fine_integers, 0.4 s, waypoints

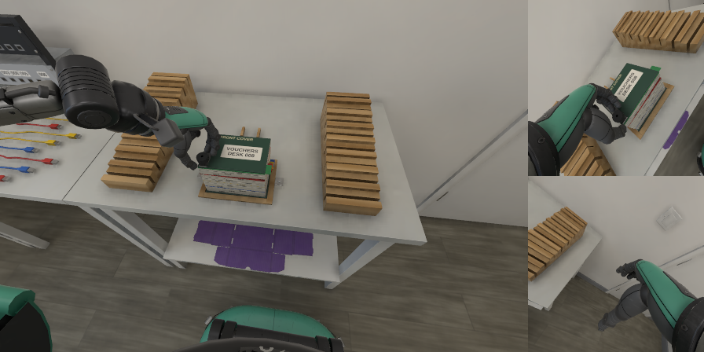R 404 -404 258, 1 1 -100, 100 0 1, 96, tips 15 -12 123, 21 106 124, 4 106 125, -13 107 122, -28 104 102. L 423 189 127, -1 1 -100, -90 44 2, 35, tips 15 -22 124, 24 -72 125, 6 -72 125, -10 -40 66, -21 -39 60. Base. Head 8 45. Camera 144 11 463, 59 10 -80, 14 -99 -2
40376,-40377,25772,-22150,-22252,-242,9600,1500,-1206,12306,2111,10566,12424,397,10633,12532,-1252,10669,12162,-2813,10437,10222,42328,18896,12686,16625,-26572,-233,3533,1480,-2183,12396,2376,-7198,12488,575,-7233,12526,-977,-4006,6614,-2148,-3888,5962,0,0,0,1387,7849

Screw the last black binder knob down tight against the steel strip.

40388,-40397,25758,-22149,-22252,-246,9600,1492,-1200,12307,2112,10562,12425,393,10631,12533,-1256,10666,12164,-2816,10434,10224,42441,19046,12735,25994,-17702,-165,3585,1492,-2173,12398,2374,-7204,12486,575,-7226,12530,-983,-4008,6630,-2087,-3893,5890,-10,0,0,1398,7842
